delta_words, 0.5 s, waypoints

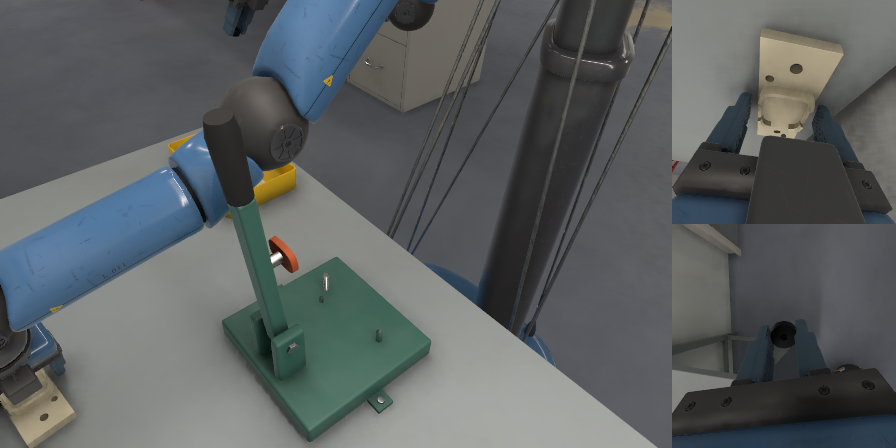R -229 457 1200, -42 90 13, 63 19 75, 27. L -381 571 349, -27 93 25, -69 0 -73, 72. Base. Camera 590, 0 66 75, 100 -1 0

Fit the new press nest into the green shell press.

R right 0 close 3 L left 1 close 48 B500500500
